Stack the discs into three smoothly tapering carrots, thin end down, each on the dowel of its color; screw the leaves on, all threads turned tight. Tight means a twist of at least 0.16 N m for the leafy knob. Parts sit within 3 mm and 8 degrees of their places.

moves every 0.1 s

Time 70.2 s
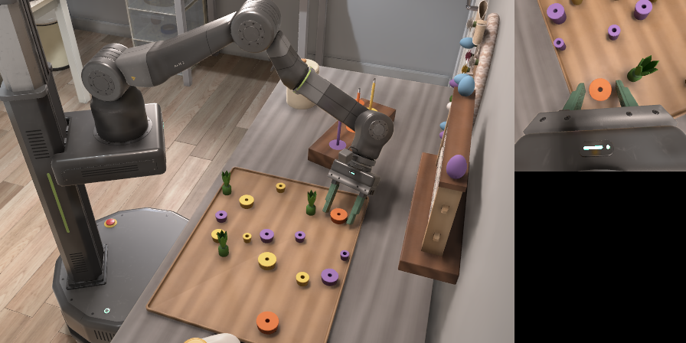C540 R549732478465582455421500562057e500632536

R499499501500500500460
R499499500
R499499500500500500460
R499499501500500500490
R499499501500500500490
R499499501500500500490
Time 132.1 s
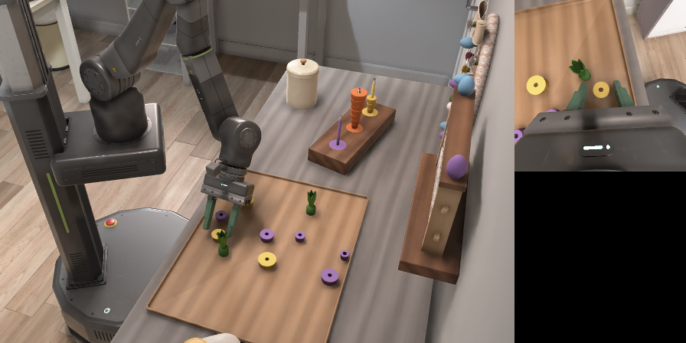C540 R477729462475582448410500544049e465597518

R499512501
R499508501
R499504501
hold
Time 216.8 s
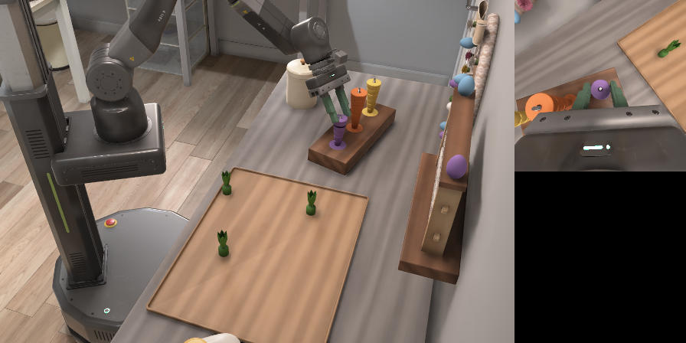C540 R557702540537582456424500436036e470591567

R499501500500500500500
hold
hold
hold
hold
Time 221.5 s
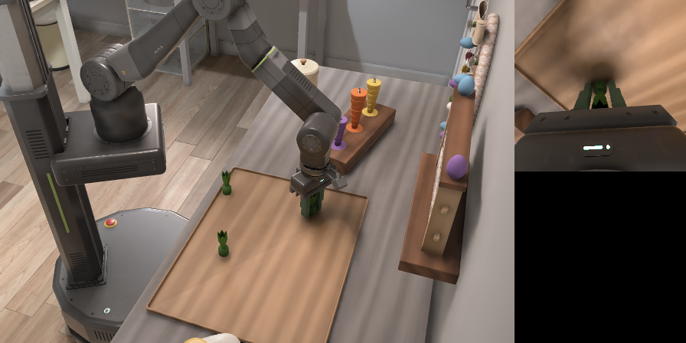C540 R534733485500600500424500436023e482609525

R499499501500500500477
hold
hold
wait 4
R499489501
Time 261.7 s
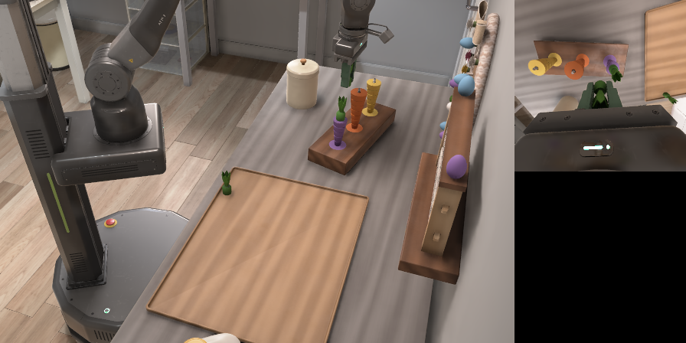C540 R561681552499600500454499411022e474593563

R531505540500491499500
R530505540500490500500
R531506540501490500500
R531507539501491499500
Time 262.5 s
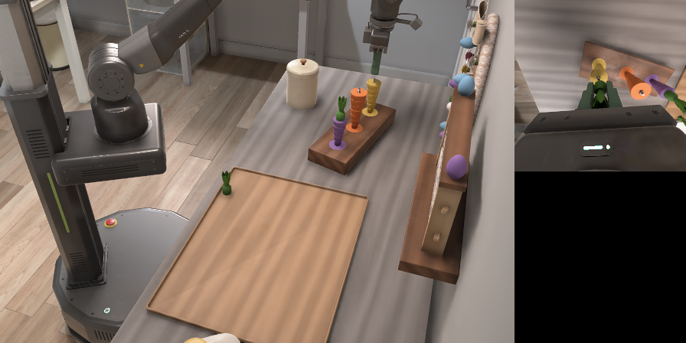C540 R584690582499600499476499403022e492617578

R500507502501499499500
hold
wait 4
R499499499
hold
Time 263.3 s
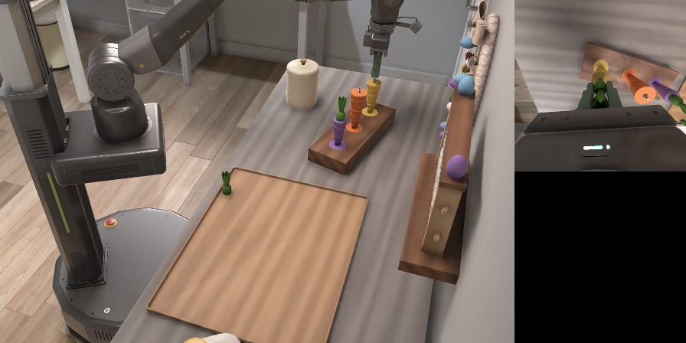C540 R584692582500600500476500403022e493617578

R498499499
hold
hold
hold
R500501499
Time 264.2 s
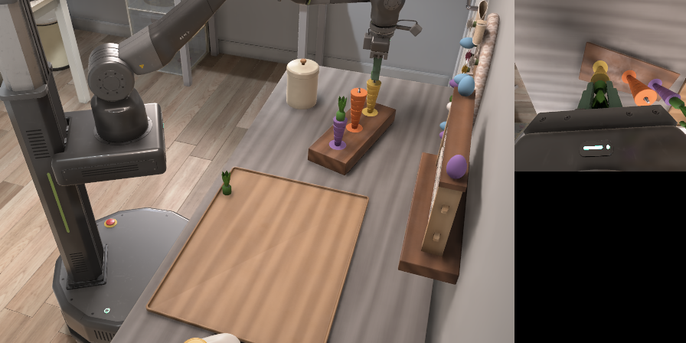C540 R584694582500600500478500402022e493618578

R499502500500489500500
R499501500500487500500
R499501500500489500500
R499500500500493499500
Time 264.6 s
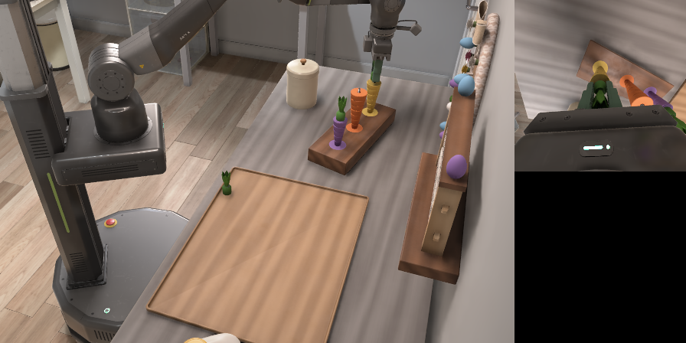C540 R584696582500600500495500400022e493619578

hold
R499498500500500500500
hold
hold
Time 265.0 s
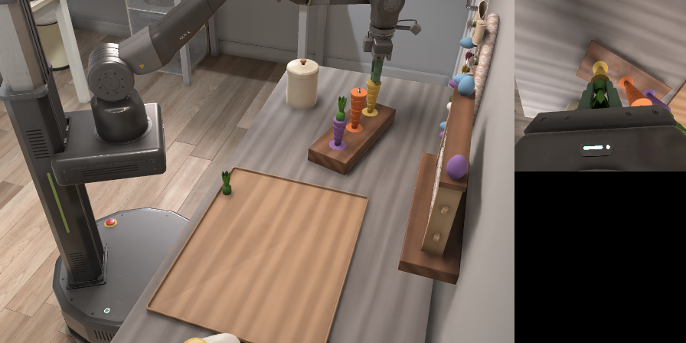C540 R585695582500600500497500400022e493618578

R499502500500508500500
R499504500500517500500
R499503500500528500500
R499501500500538500500
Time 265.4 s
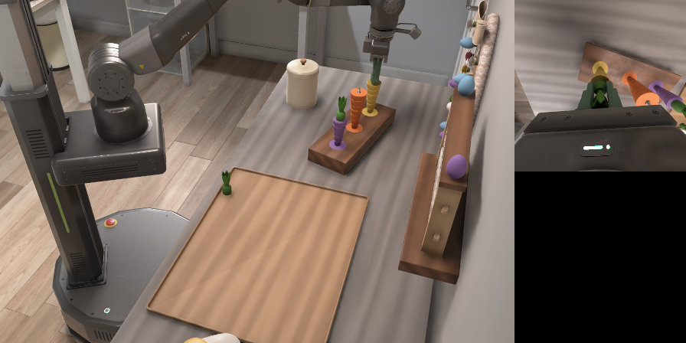C540 R585697582500600500472500404022e494619578

R499501500500545500500
R499501500500549500500
R499501500500551500500
R499501500500551500500
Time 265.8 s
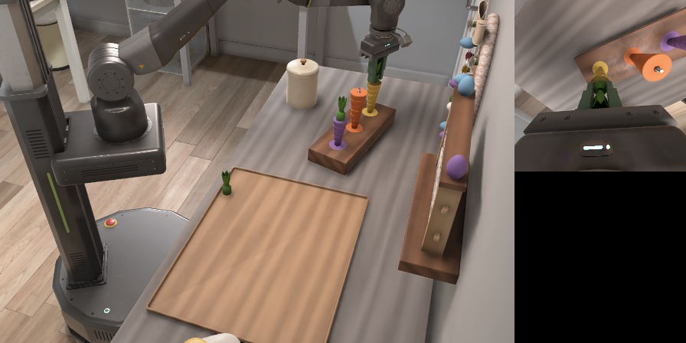C540 R584697582500600500415500448022e494619578

R499501500500551500500
R499501500500551500500
R500501501500551500500
R500501501500551500500
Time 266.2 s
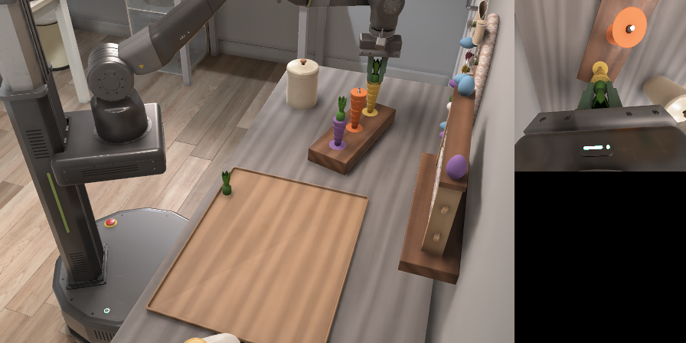C540 R584697582500600500403500523022e494619578

R500501501500551500500
R500501500500551500500
R500501500500551500500
R500501500500551500500
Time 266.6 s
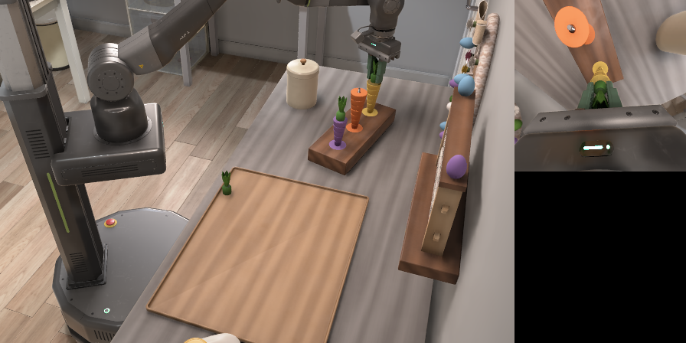C540 R584697582500600500447500585022e493619578

R500501500500551500500
R500501500500551500500
R500501500500551500500
R500501500500551500500
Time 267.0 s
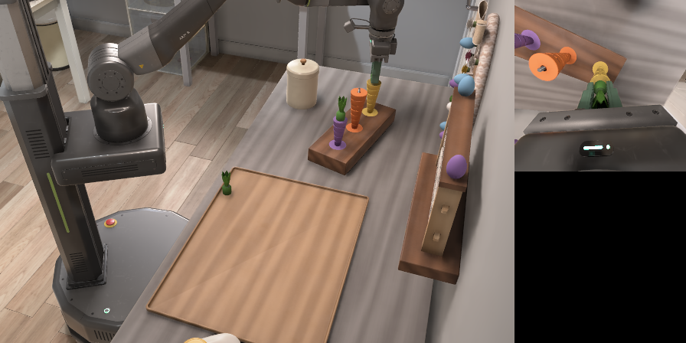C540 R584697582500600500522500597022e493619579

R500501500500551500500
R500501500500551500500
R500501499500551500500
R500501499500551500500
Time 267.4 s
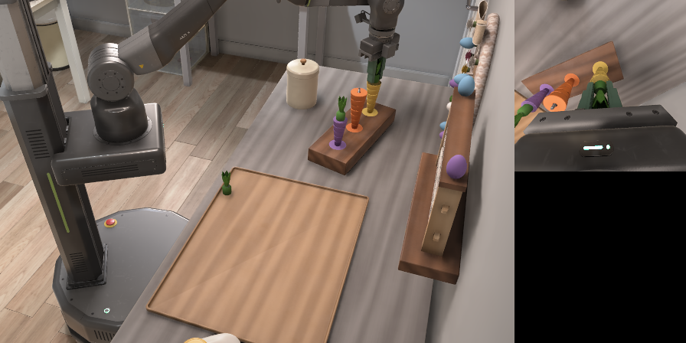C540 R584697582500600500585500553022e494619579

R500501499500552500500
R500501499500552500500
R500501499500551500500
R500501499500551500500
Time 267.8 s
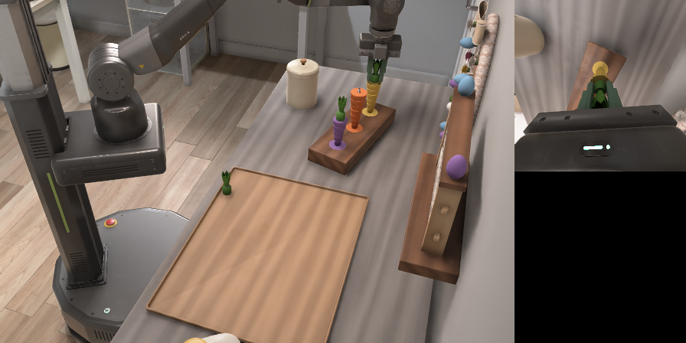C540 R584697582500600500597500477022e494619579

R499501499500551500500
R499501499500550500500
R499501499500544500500
R499501499500535500500
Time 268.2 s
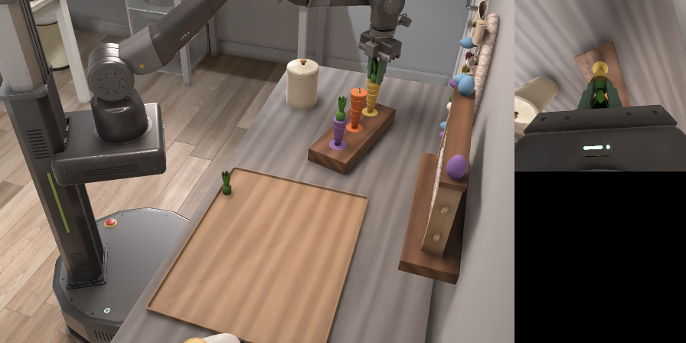C540 R585697582500600500557500418022e494619579

R499501499500520500500
hold
hold
R499501499500500500512
hold
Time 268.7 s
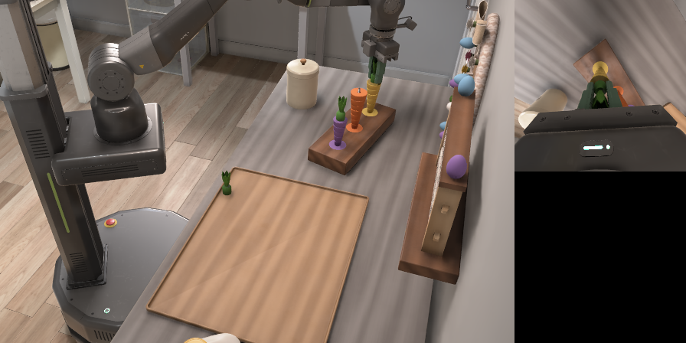C540 R585697582500600500541500409022e494619579

hold
hold
hold
hold
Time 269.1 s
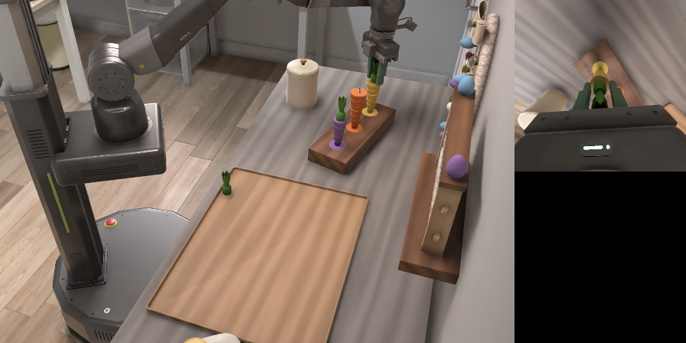C540 R585697582500600500541500409034e494619578

R499499500500497499500
R499498500500484500500
R499498500500470500500
R499498500500458500500
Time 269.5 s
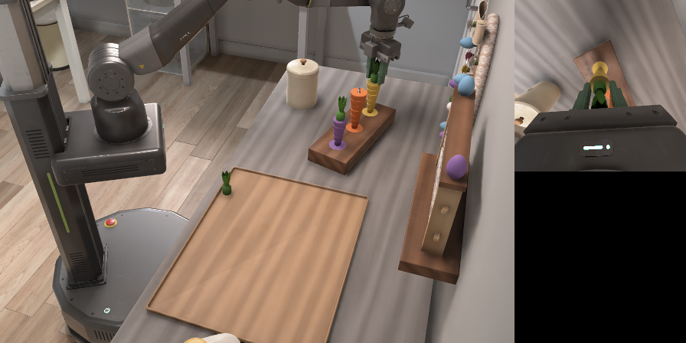C540 R585697582500600500561500421034e494619578

R499498500500450500500
R499498500500448500500
R499499500500447500500
R499499500500446500500
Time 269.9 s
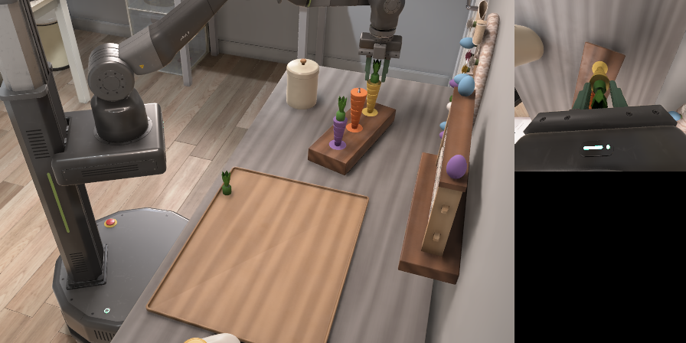C540 R585697582500600500599500488034e494619579

R499499500500447500500
R499499500500447500500
R499499500500447500500
R498499499500447500500
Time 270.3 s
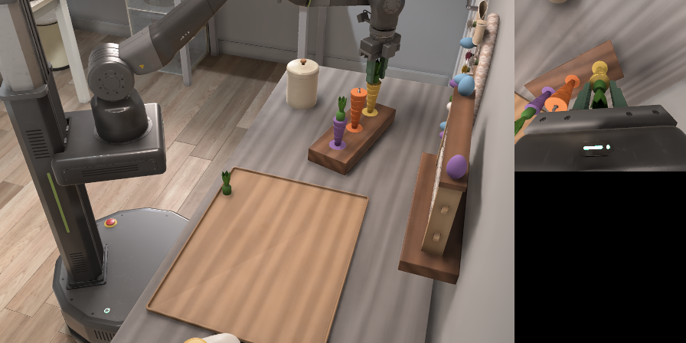C540 R585697582500600500577500564034e494619579

R498499499500447500500
R499499500500447500500
R500499500500446500500
R499500500500446500500
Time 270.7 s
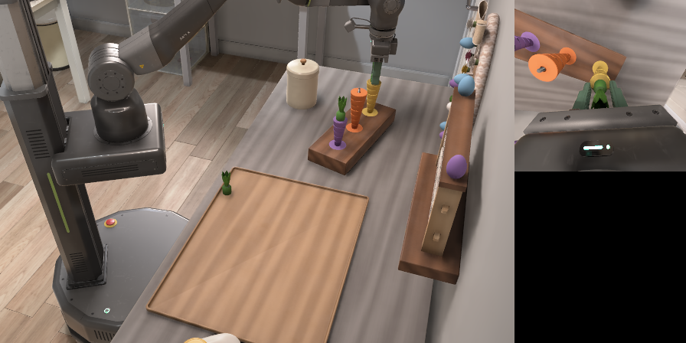C540 R585697582500600500506500600034e493619578

R499500500500447500500
R499499500500447500500
R499499500500447500500
R499499500500447500500
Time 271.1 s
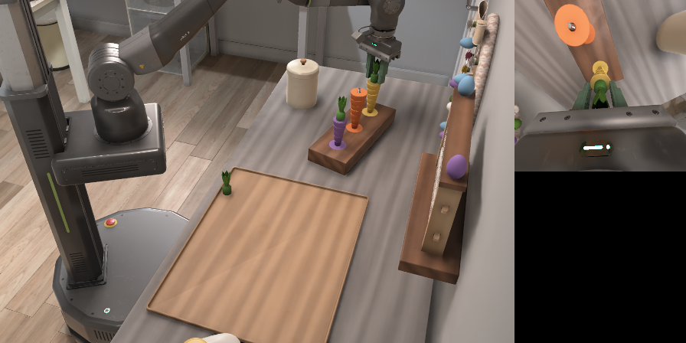C540 R585697582500600500431500572034e494619578

R499499500500447500500
R499499500500447500500
R499499500500447500500
R499499499500447500500
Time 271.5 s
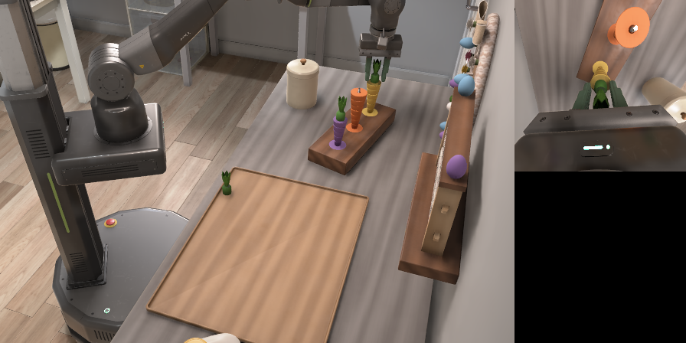C540 R585697582500600500400500500034e494619578

R499499499500446499500
R499499500500446499500
R499499500500447500500
R499500500500447500500
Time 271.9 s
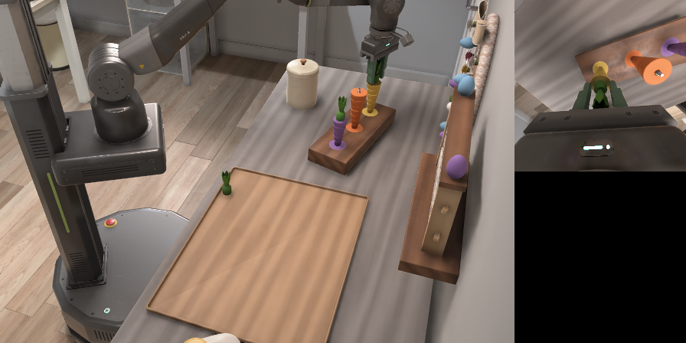C540 R585697582500600500432500426034e494619578

R499500500500448500500
R499499500500454500500
R499499500500464500500
R499499500500479500500
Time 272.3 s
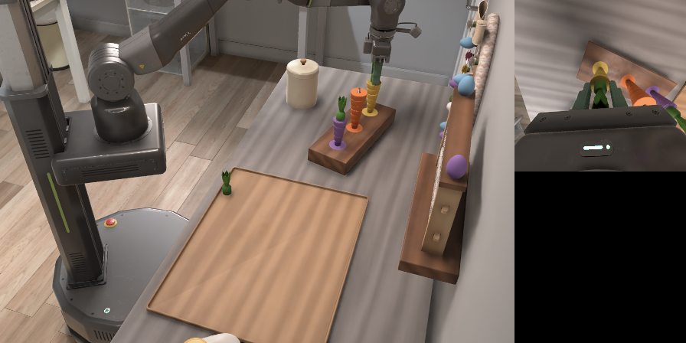C540 R585697582500600500494500400034e494619579

hold
hold
R499499500500500499466
hold
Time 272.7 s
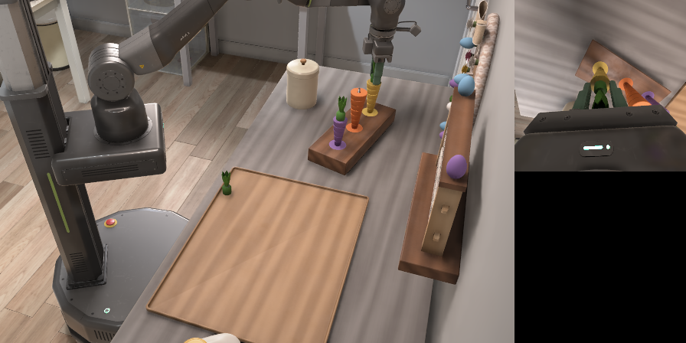C540 R585697582500600500501500400034e494619579

hold
hold
hold
hold
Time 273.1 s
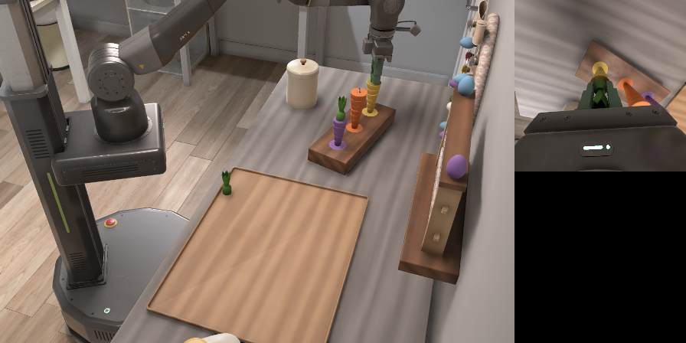C540 R585697582500600500501500400023e493619579

R499499500500503500500
R499499500500516500500
R499499500500530500500
R499499500500542500500
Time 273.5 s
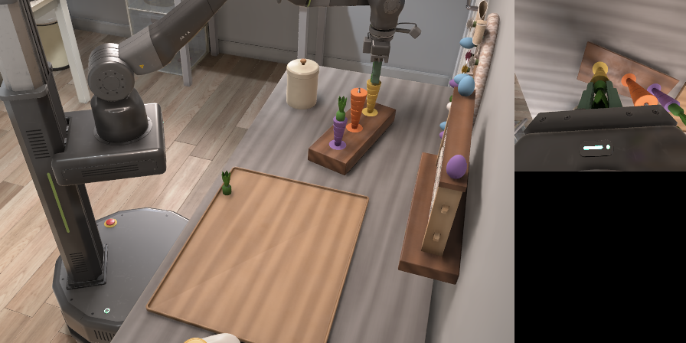C540 R585697582500600500484500401022e494619579

R499499500500549500500
R499499500500552500500
R499499500500553500500
R499499500500554500500
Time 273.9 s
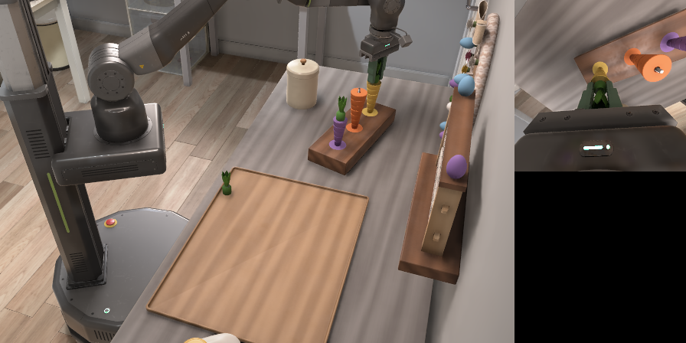C540 R585697582500600500415500447022e494619579

R499499501500554500500
R499499501500553500500
R500499501500553499500
R500499501500553499500
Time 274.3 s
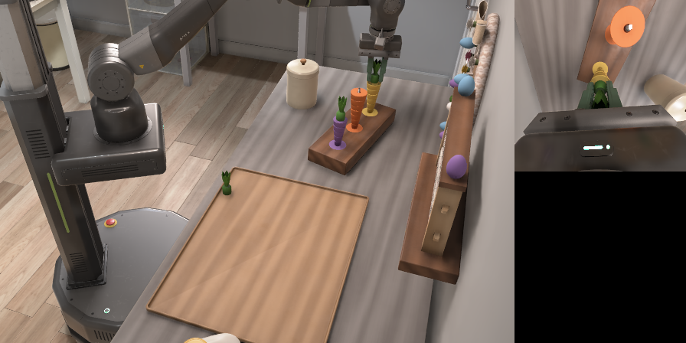C540 R584697582500600500401500516022e494619578

R500499501500553499500
R500499501500553499500
R500499500500553499500
R500499500500553499500
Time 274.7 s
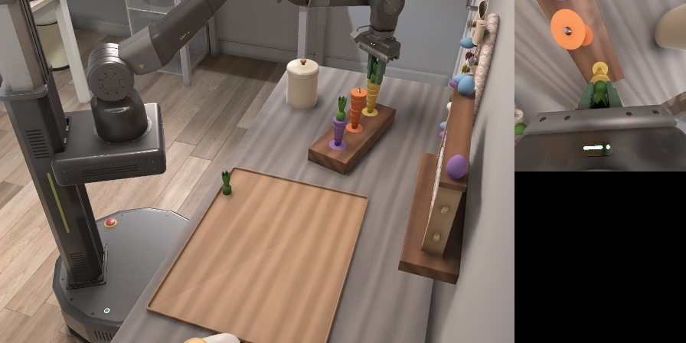C540 R584697582500600500453500588022e494619578

R501499500500554499500
R501499500500554499500
R501499500499553499500
R501499500499553500500
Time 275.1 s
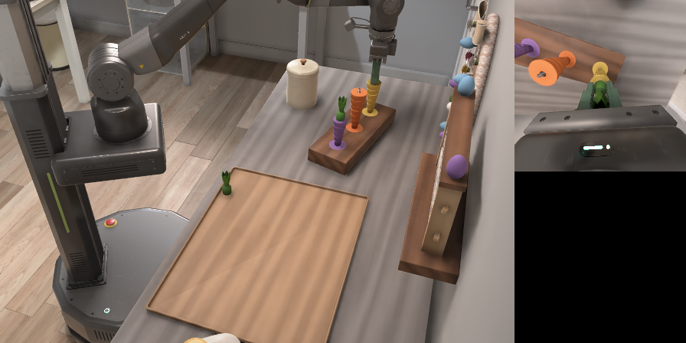C540 R584697582500600500532500595022e494619578

R501499500499553500500
R500499499499553499500
R500500499499553499500
R500499499500554500500
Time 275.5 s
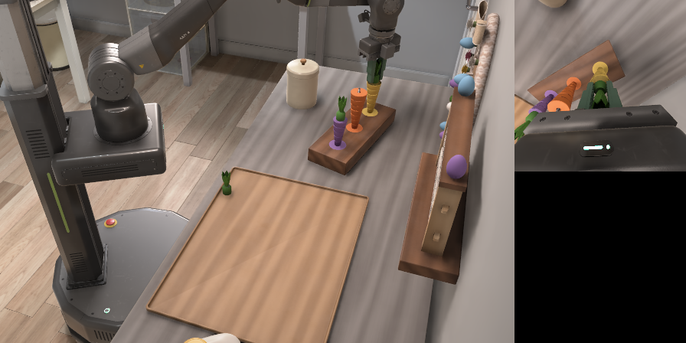C540 R584697582500600500591500542022e493619579

R500499499500554500500
R500499499500553500500
R500499499500553500500
R499499499500553500500
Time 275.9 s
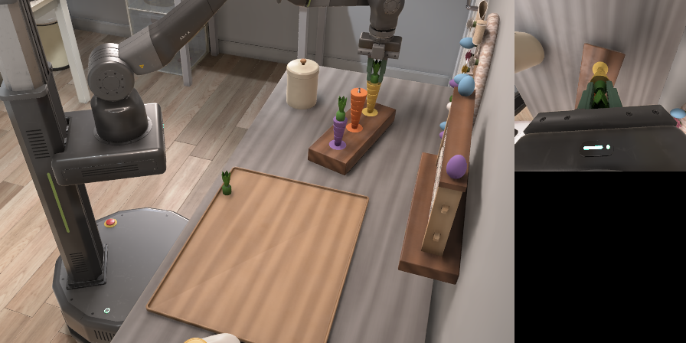C540 R584697582500600500592500462022e494619579

R499499499500552500500
R499499499500546500500
R499499499500537500500
R499499499500521500500
